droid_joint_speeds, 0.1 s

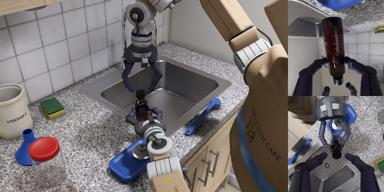R joints 147 34 -126 109 -76 42 154, 357 -297 386, 0 0 -100, 100 1 0, 45, tips 0 -31 146, 0 31 147. L joints 73 -10 -103 78 7 -10 -15, 354 -291 299, 17 -97 -16, 99 17 2, 36, tips 0 27 145, 0 -26 146. Torso joints 516. Camera 390 399 832, -5 -82 -57, -100 5 1

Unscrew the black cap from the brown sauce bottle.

[0.00, 0.05, -0.01, -0.05, -0.08, 0.00, 0.20, 0.65, 0.000, 0.000, 0.000, 0.000, 0.000, 0.000, -0.08, -0.02, -0.03, -0.06, 0.22, 0.07, -0.17, 0.83, 0.000, 0.000, 0.000, 0.000, 0.000, 0.000, 0.000]
